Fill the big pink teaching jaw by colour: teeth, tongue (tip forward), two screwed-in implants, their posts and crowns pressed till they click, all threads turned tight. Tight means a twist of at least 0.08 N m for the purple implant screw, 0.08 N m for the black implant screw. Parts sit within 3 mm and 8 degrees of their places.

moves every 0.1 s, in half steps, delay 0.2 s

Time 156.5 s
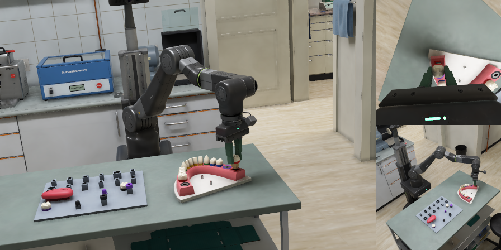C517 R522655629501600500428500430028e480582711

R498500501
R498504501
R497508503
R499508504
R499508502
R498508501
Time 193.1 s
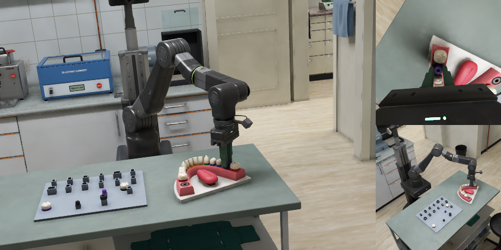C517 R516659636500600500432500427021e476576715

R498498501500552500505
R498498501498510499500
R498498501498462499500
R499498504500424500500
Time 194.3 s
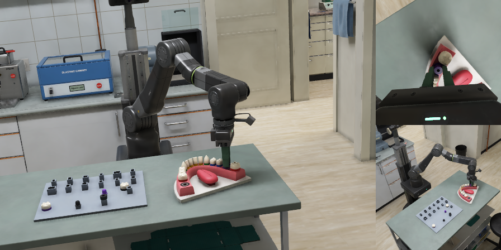C517 R516659635500600500483500402021e476575715

R498498501500596500500
R498498501500604500500
R498498501500600500500
R498498501500588500510
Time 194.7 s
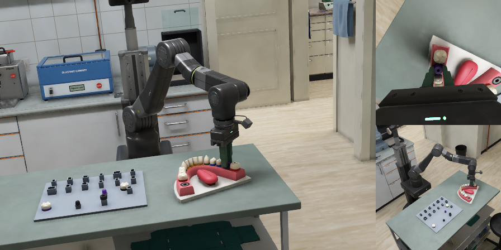C517 R516659636500600500431500427021e476576715

R498498501500552500505
R498498501498510499500
R498498501498462499500
R499498502500424500500
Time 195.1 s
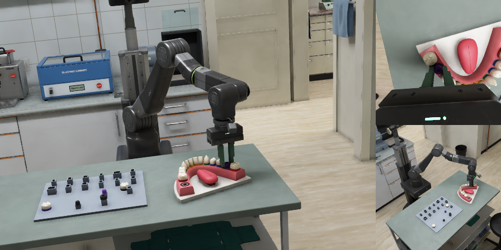C517 R516659635500600500404500470031e476575715

R499498502500404500500
R498498501500396500500
R498498501500400500500
R498498501500412500500
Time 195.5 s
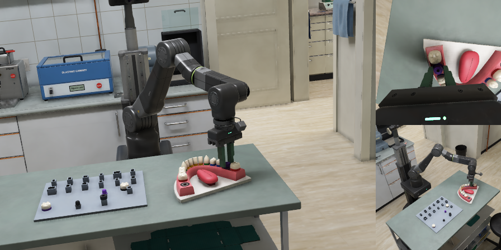C517 R516659635500600500437500423026e476575715

R499498502500446500500
hold
hold
hold
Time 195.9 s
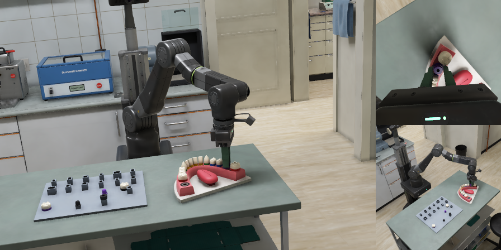C517 R516659635500600500484500401026e476576715

R497498503500502500491
R497498503500508500500
R498498501500540500500
R498498501500574500500
R498500501500596500500
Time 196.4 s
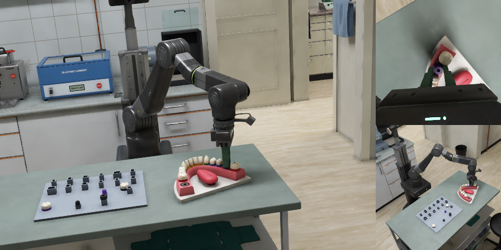C517 R516659636500600500477500403023e476576715

R498500501500604500500
R498500501500600500500
R498500501498588499510
R498500501498552499506
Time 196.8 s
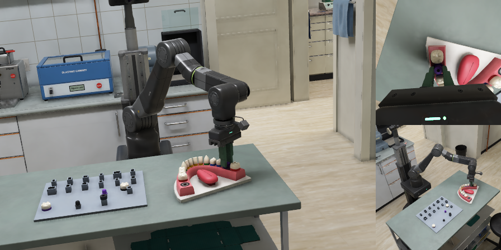C517 R516659636500600501419500442020e476576715

R498500501500510500500
R498498501500462500500
R498496501500424500500
R499496502500404500500
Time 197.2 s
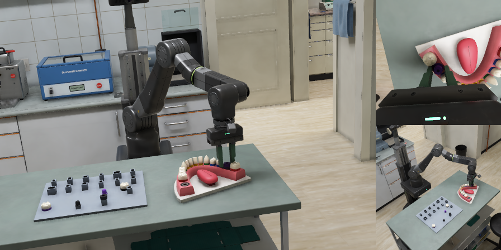C517 R516660635500600500406500465026e476576715

R499498502500396500500
R498498501500400500500
R498498501500412500491
R498498501500448500500
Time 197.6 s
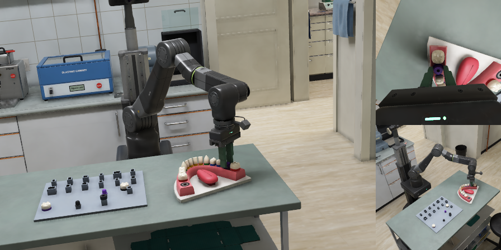C517 R516660635500600500453500412026e476576715

R498498501500490500500
R498498501500538500500
R498498501500576500500
R498498501498596499500
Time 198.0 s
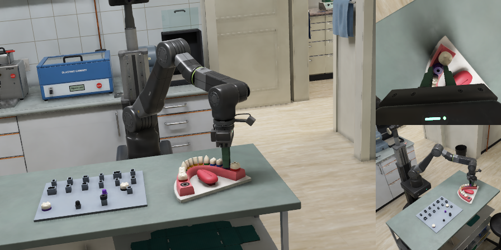C517 R516660636499600500478500403021e476576715

R498498501498604499500
R498498501500602500500
R498498501500588500510
R498498501500552500505
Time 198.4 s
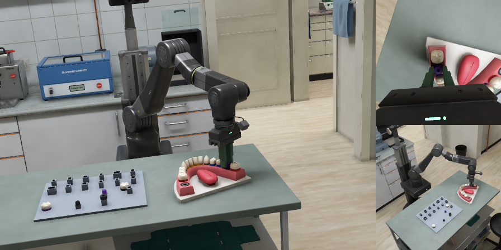C517 R516660636500600500418500442021e476576715

R498498501500510500500
R498498501500462500500
R498498501498424499500
R498498501500404500500
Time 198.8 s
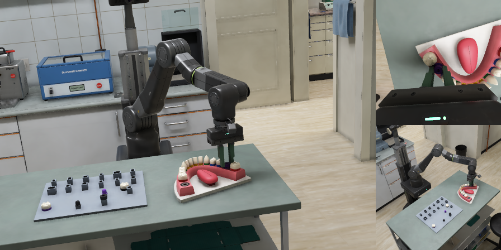C517 R516660636500600501406500465026e476576715

R499498502500396500500
R499500502500400500500
R498498501500412500491
R498498501500448500500
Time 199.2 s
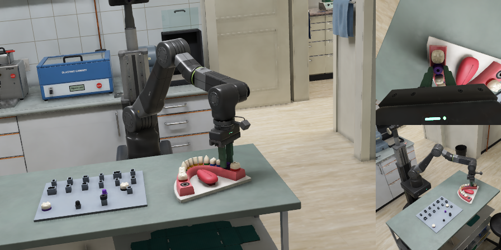C517 R516660635500600500453500412026e476576715

R498498501500490500500
R498498501500538500500
R498498501500576500500
R498498501500596500500
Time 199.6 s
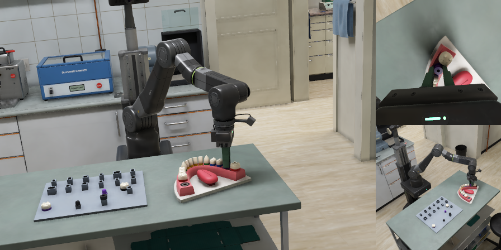C517 R516660635499600500478500403021e476576715

R498498501500604500500
R498498501498600499500
R498498501498588499510
R498498501500552500505
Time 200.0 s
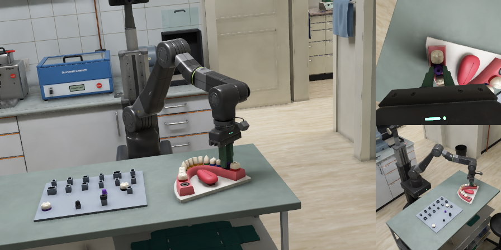C517 R516660636500600500418500442021e476576715

R498498501500510500500
R498498501500462500500
R498498501500424500500
R498498501500404500500
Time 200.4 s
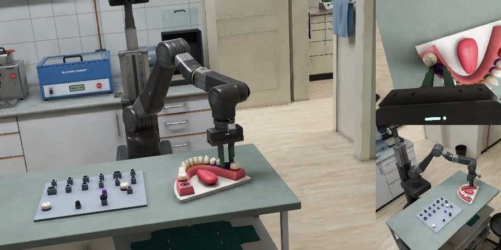C517 R516660636500600500406500465031e476576715

R498498501500396500500
R499498502500400500500
R499498502500412500500
R498498501500446500500
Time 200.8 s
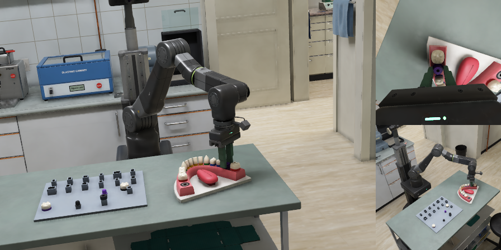C517 R516660635500600500453500412026e476576715

hold
hold
hold
R499498504501502498491
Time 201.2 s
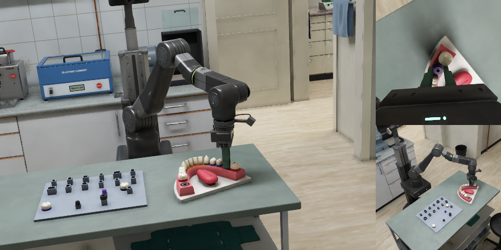C517 R516660635499600500484500401026e476576715

R499498504501508498500
R498498501500540500500
R498498501500574500500
R498498501500596500500
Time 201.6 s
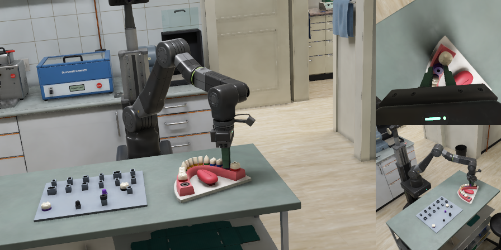C517 R516660636500600501471500404026e476576715

R498498501500604500500
R498498501500600500500
R498498501500588500505
R498498501500552500500
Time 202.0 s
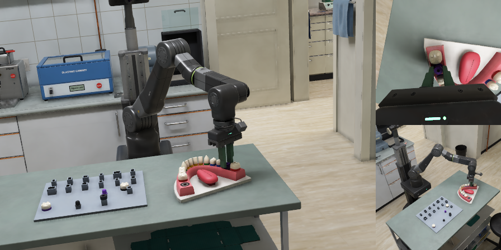C517 R516660636500600501414500450021e476576715

R498498501500510500500
R498498501500462500500
R498498501500424500500
R499498502498404499500
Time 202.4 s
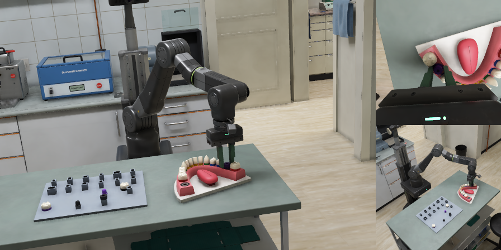C517 R516660635500600501409500459026e476576715

R499498502498396499500
R498496501500400500500
R498498501500412500491
R498498501500448500500
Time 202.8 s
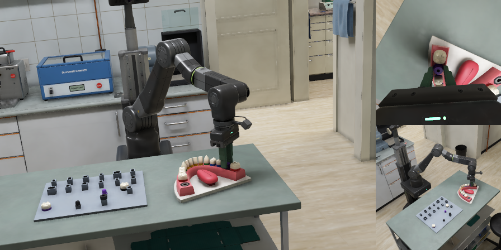C517 R516660635500600500461500408026e476576715

R498498501500490500500
R498498501500538500500
R498498501500576500500
R498498501500596500500
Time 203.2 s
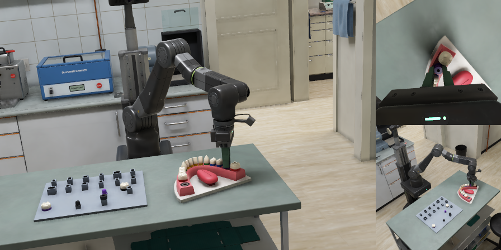C517 R516660636500600500471500404020e476576715

R498498501500604500500
R498498501500600500500
R498498501500588500506
R498498501500552500500
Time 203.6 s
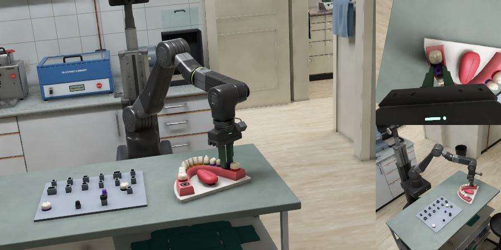C517 R516660636500600500414500449020e476576715

R498498501500510500500
R498498501500462500500
R499498502500424500500
R499498502500404500500
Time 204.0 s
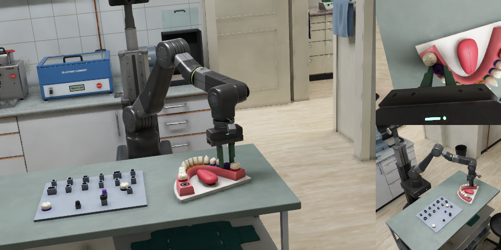C517 R516660635500600500409500459026e476576715

R498498501500396500500
R498498501498400499500
R498498501498414499491
R497498503500448500500
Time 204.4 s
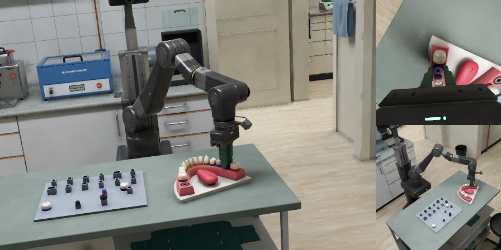C517 R516660635500600500461500408026e476576715

R498498501500490500500
R499498502500538500500
R499498502500576500500
R499498502500596500500
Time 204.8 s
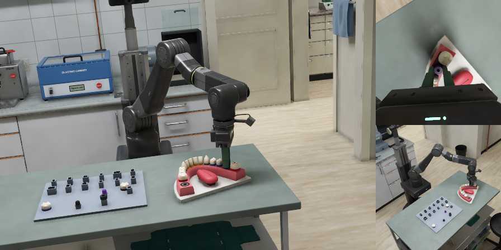C517 R516660636500600500471500404021e476576715

R499498502500604500500
R498498501500600500500
R498498501498588499510
R498498501498552499505
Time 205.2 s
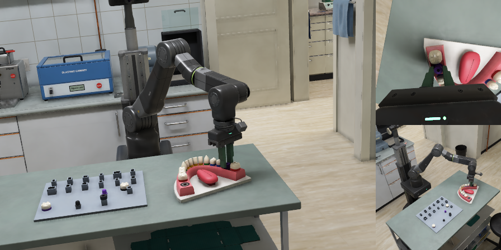C517 R516660636500600501414500450021e476576715

R498498501500510500500
R498498501500462500500
R498498501500424500500
R498498501500404500500
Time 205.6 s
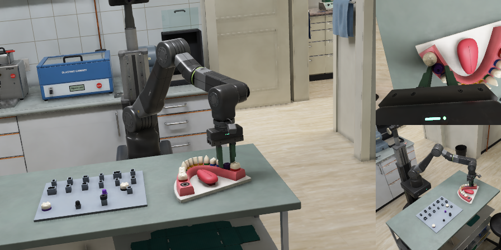C517 R516660636500600500409500459026e476576715

R498498501500396500500
R498498501500400500500
R498498501500412500500
R499498502500448500500
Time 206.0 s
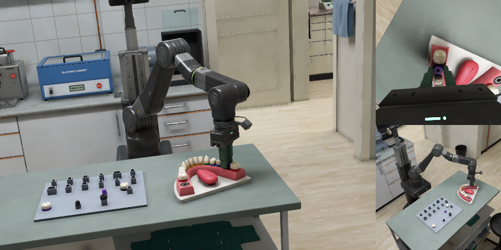C517 R516660636500600500461500408026e476576715

R499498502500482500500
hold
hold
R498498501500502500491
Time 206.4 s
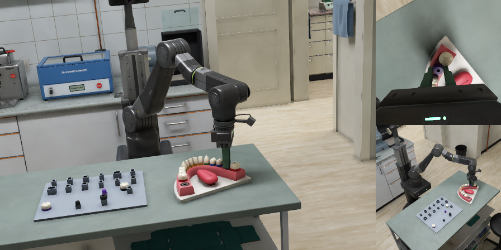C517 R516660636499600500484500401026e476576715

R498498501500508500500
R498498501500540500500
R498498501500576500500
R498498501498596499500
R498498501498604499500
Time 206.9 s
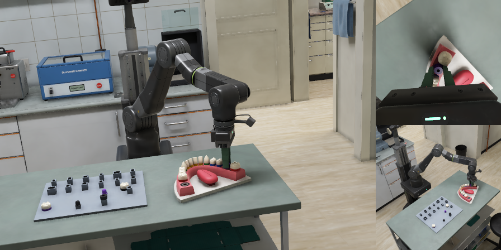C517 R516660636499600500463500407021e476576715

R498498501500600500500
R498498501500588500510
R498498501500552500505
R498498501500510500500
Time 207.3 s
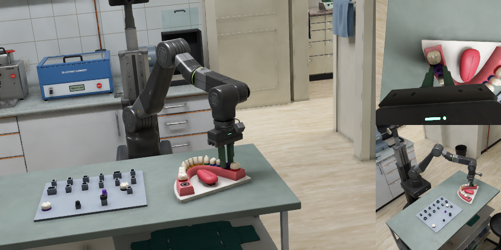C517 R516660636500600500410500457021e476576715

R498498501500462500500
R498498501500424500500
R498498501501404498500
R498498501501396498500
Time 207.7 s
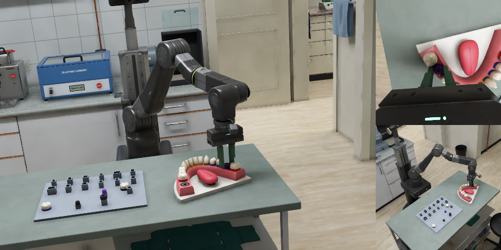C517 R516660635500600500412500452026e476576715

R498498501498400499500
R499498502498412499491
R499498502500448500500
R498498501500490500500
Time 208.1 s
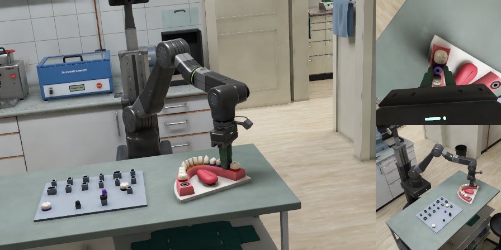C517 R516660636500600500469500405020e476576715

R498498501500538500500
R498498501500576500500
R498498501500596500500
R498498501500604500500
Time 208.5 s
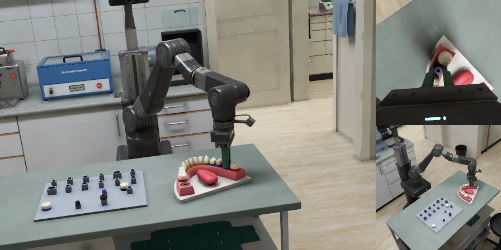C517 R516660636500600501463500407020e476576715

R498498501500600500500
R498498501500588500510
R498498501500552500506
R498498501500510500500
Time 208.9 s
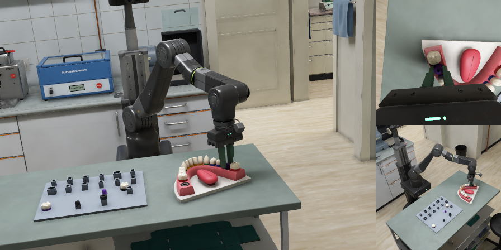C517 R516660636500600501410500457020e476576715

R498498501500462500500
R498498501498424499500
R498498501498404499500
R499498502500396500500
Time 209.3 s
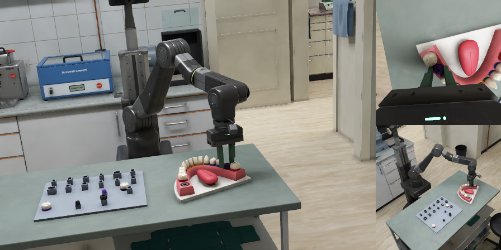C517 R516660635500600501412500452026e476576715

R499498502500400500500
R498498501500412500491
R497498503500448500500
R498498501500490500500
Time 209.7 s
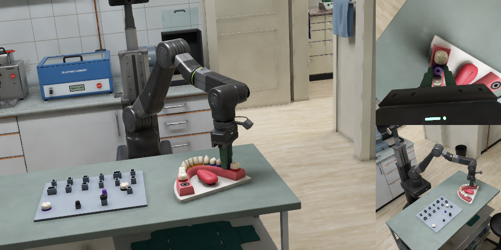C517 R516660635500600500469500405020e476576715

R498498501500538500500
R498498501500576500500
R498498501500596500500
R498498501500604500500
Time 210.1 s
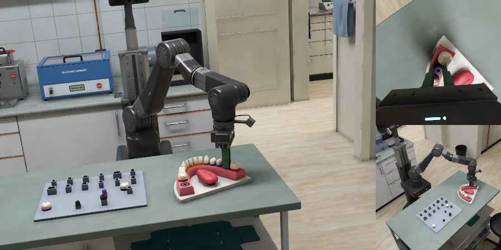C517 R516660635500600500463500407020e476576715

R498498501500600500500
R498498501500588500506
R498498501500552500500
R498498501500510500500
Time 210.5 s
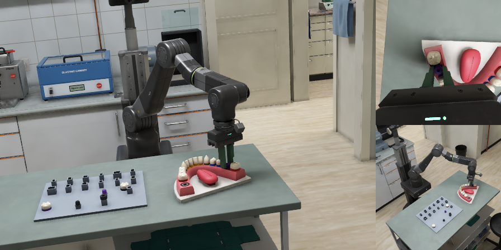C517 R516661636500600500410500457020e476576715

R498498501500462500500
R497498503500424500500
R497498503500404500500
R499498502500396500500
